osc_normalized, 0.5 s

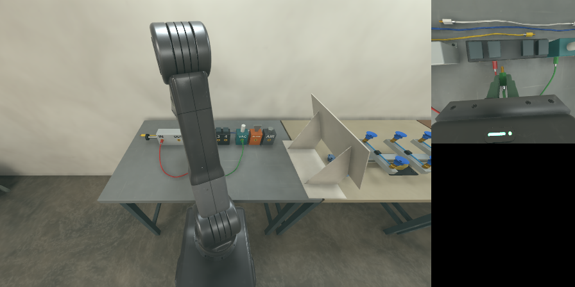R 562 68 169, 25 -16 -95, 2 -98 17, 14. Base. Head 0 45. Camera -87 1 707, 71 0 -70, 0 -100 0

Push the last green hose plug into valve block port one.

[-0.464, 0.163, -0.312, -0.117, -0.263, 0.041, 1.00, 0.000, 0.000, 0.000, 0.000, 0.000]
